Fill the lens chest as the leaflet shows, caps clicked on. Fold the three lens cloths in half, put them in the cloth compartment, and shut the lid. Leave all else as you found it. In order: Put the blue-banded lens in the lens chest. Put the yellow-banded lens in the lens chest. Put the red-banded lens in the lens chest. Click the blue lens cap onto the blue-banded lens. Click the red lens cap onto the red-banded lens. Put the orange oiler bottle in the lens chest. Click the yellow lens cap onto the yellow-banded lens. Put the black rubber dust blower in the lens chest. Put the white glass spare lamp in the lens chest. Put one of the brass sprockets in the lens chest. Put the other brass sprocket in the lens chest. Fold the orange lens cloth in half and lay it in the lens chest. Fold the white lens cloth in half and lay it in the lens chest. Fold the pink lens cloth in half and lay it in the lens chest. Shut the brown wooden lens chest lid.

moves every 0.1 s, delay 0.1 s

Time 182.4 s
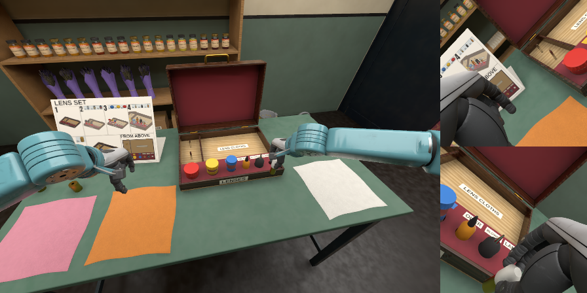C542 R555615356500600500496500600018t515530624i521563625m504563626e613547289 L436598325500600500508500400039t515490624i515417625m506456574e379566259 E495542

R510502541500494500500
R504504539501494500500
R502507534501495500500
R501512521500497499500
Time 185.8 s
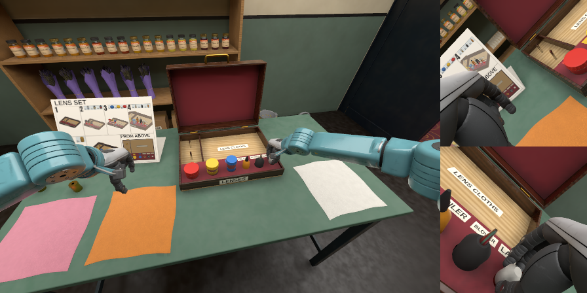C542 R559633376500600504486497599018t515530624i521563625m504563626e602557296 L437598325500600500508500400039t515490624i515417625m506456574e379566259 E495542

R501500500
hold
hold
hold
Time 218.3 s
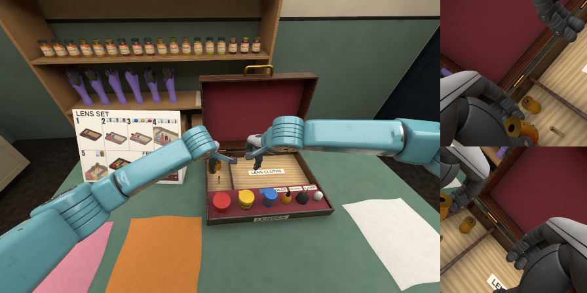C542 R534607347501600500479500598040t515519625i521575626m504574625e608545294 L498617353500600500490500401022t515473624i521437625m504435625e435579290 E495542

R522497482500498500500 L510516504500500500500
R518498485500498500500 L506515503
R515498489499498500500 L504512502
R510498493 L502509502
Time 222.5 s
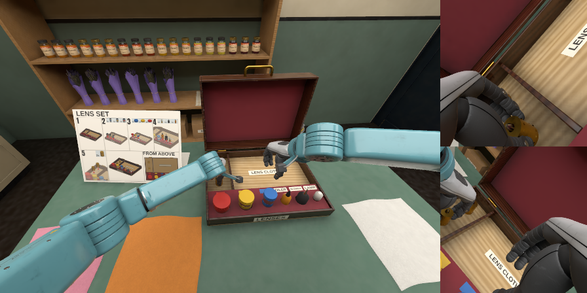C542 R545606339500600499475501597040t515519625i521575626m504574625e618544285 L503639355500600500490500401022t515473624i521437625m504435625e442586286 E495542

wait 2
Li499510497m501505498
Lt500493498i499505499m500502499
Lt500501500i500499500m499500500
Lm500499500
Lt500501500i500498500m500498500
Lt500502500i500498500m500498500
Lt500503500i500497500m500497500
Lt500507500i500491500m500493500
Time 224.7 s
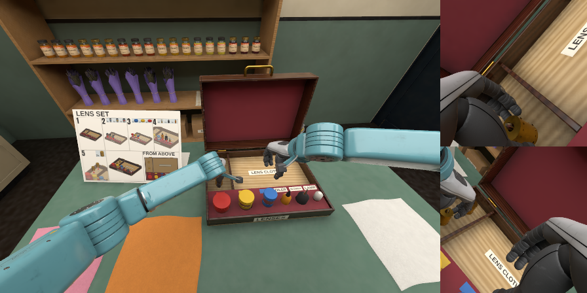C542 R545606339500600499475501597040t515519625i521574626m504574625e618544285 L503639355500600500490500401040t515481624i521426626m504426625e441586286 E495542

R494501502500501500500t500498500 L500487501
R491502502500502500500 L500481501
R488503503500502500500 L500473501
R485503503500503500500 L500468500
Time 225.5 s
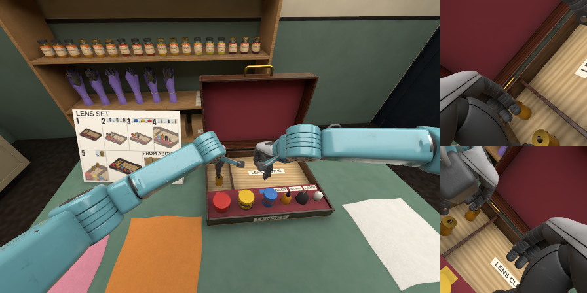C542 R536608341500600499481501598044t515517625i521576626m504576625e609546293 L502620355500600500490500401044t515482624i521424626m504424625e438580290 E495542

R481505504500504500500 L470488489500495500500
R481504505500504500500 L464493487500495500500
R481504504500503500500 L461497485499494500500
R481504504501503500500 L461498484499494501500
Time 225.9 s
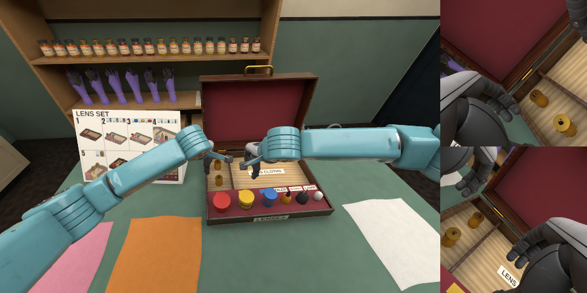C542 R528610343500600500486501599044t515517625i521576626m504576625e602548298 L490613350500600500496500400044t515482624i521424626m504424625e427580288 E495542

R483504504501503500500 L464498485500495501500
R484504504500503501500 L467498486500495500500
R487503503 L472498489500496500500e476498489
R490502502500502500500 L478499492499497500500
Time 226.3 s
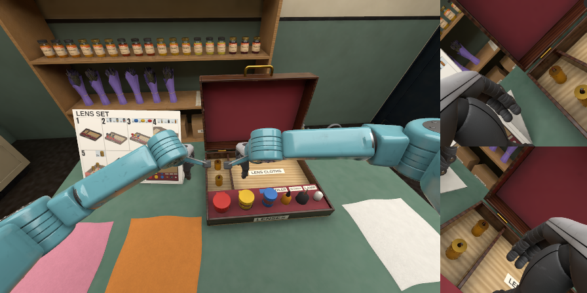C542 R520611345500600500491500600044t515517625i521576626m504576625e593551303 L473612344500600500505500400044t515482624i521424626m504424625e412581281 E495542

R493501501 L486499495499498500500
R496501501 L492500497
R498501501 L496500498
hold
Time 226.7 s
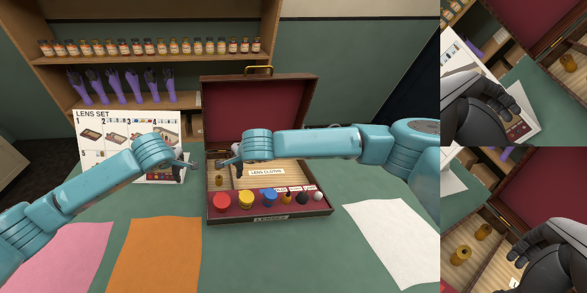C542 R518612345500600500492500600044t515517625i521576626m504576625e590551303 L468612342500600500508500400044t515482624i521424626m504424625e409581280 E495542

hold
hold
B498502500
B492507499
B483515497
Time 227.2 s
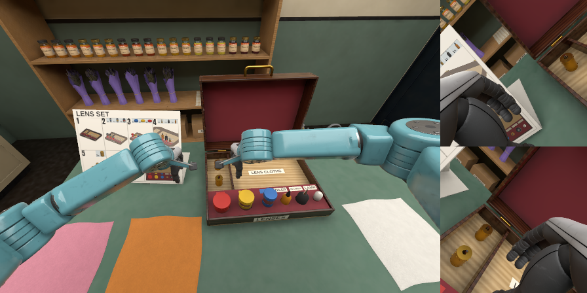C542 R517612345500600500492500600044t515517625i521576626m504576625e590551303 L467612341500600499507499400044t515482624i521424626m504424625e408581279 E495542

B474524495
B466531494
B460536493
B456539492
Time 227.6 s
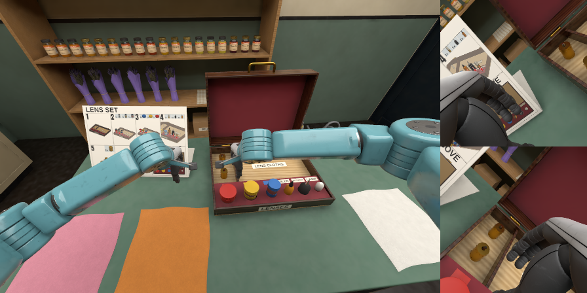C542 R517612345500600500492500600044t515517625i521576626m504576625e588551300 L468612341500600499508499400044t515482624i521424626m504424625e406581277 E495542

B454542491
B453543491
B454542492
B457539493
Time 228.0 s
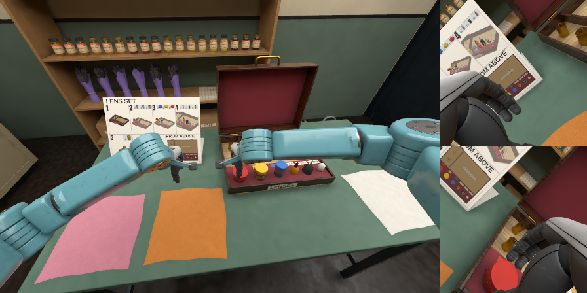C542 R517612345500600500492500600044t515517625i521576626m504576625e588551301 L468612341500600500507500400044t515482624i521424626m504424625e406581277 E495542

B461535493
B467530494
B474523495
B483516497
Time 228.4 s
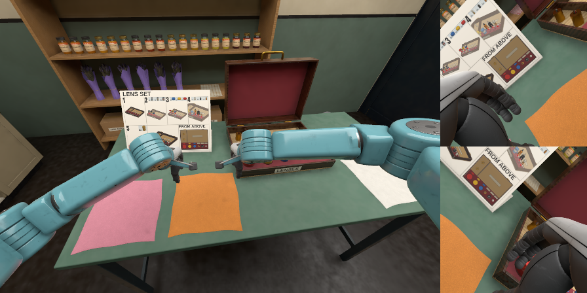C542 R517612345500600500492500600044t515517625i521576626m504576625e590551304 L468612342500600500507500400044t515482624i521424626m504424625e408581280 E495542

B492508498
hold
hold
hold
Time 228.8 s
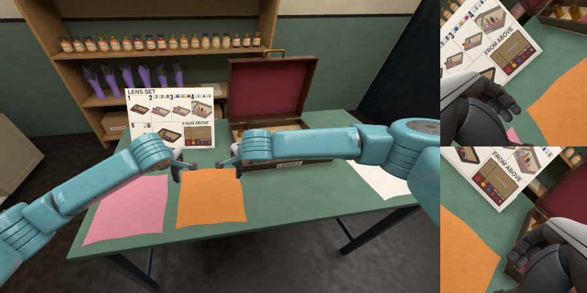C542 R517612345500600500492500600044t515517625i521576626m504576625e590551304 L468612341500600500507500400044t515482624i521424626m504424625e408581279 E495542

hold
hold
hold
hold
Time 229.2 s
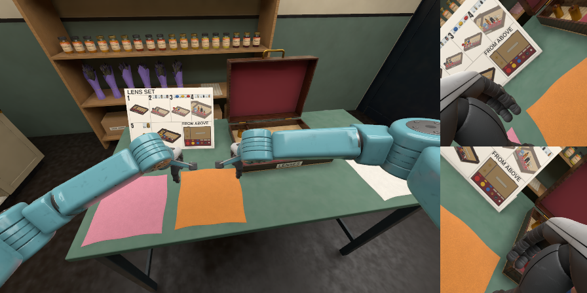C542 R517612345500600500492500600044t515517625i521576626m504576625e590551304 L468612341500600500507500400044t515482624i521424626m504424625e408581280 E495542

R500502500 L500502500
R500505500 L500505500
R500510500 L500510500
R500514500 L500514500
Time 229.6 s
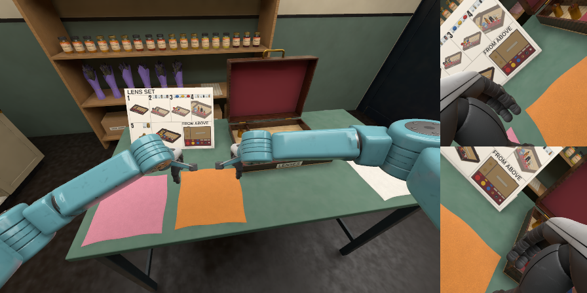C542 R517614345500600500492500600044t515517625i521576626m504576625e590552304 L468614341500600500507500400044t515482624i521424626m504424625e408581279 E495542

R500519500501500500500 L500519500501500500500
R501523501 L500523500
R501527500 L501527500501499500500
R500529500 L501529500
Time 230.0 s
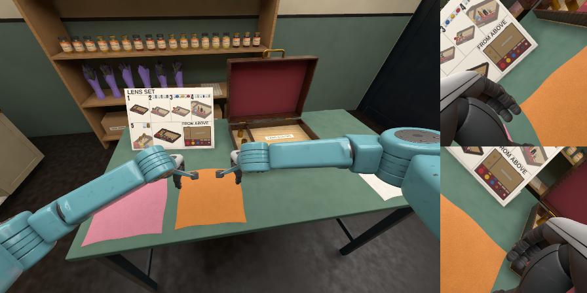C542 R518622346500600501492499600044t515517625i521576626m504576625e589556303 L468622341500600500508500400044t515482624i521424626m504424625e408585277 E495542

R500531500501500500500 L501531500501500500500
R500530500 L500530501
R501528500 L500528500e502507495
R501526501 L500526500
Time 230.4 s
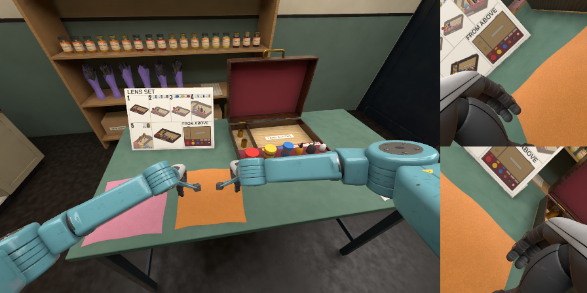C542 R518635346500600502492498600044t515517625i521576626m504576625e587562302 L468635342500600501508501400044t515482624i521424626m504424625e410589274 E495542

R500522500 L500521500
R499516500 L500516500
R500510500 L500511500
R501507500 L500507500
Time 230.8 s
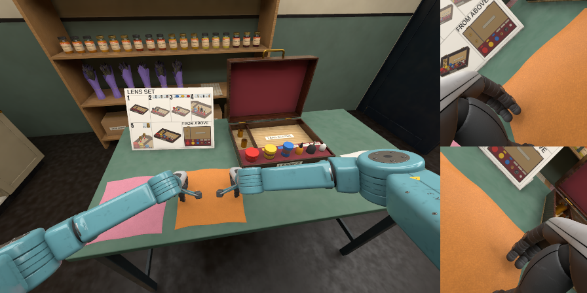C542 R518643346500600502492498600044t515517625i521576626m504576625e585568301 L468643342500600501508501400044t515482624i521424626m504424625e411592272 E495542

L500503500
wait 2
R499500500
R500501500 L500501500
R500503500 L500503500
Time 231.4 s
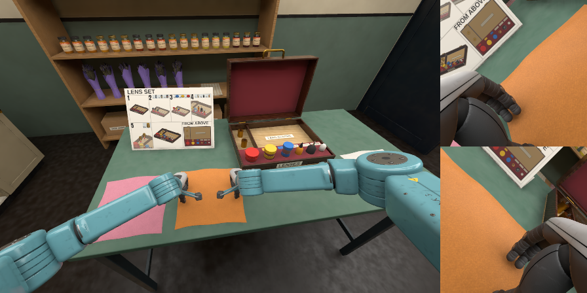C542 R518644346500600502492498600044t515517625i521576626m504576625e585568301 L468644342500600501508501400044t515482624i521424626m504424625e411592271 E495542

R500504500 L500504500
R500504500 L500503500
R500503500 L500503500
R500504500 L500504500
